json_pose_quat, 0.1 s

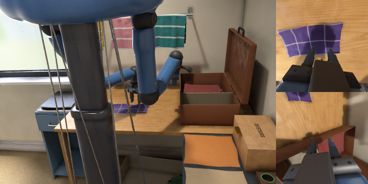R 465 -326 981, 53 8 -84, 85 1 53, 41. L 471 -61 835, 12 6 -99, -27 -96 -10, 44. Base. Camera -981 -388 1516, 90 19 -38, 18 -98 -8
{"right": {"position": [0.465, -0.326, 0.981], "rotation": [0.171, 0.668, 0.690, 0.221], "gripper": 0.041}, "left": {"position": [0.471, -0.061, 0.835], "rotation": [0.041, -0.987, 0.141, -0.057], "gripper": 0.044}, "base": [0.000, 0.000, 0.000]}

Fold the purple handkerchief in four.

{"left": {"position": [0.477, -0.083, 0.834], "rotation": [0.024, -0.996, 0.072, -0.037]}}
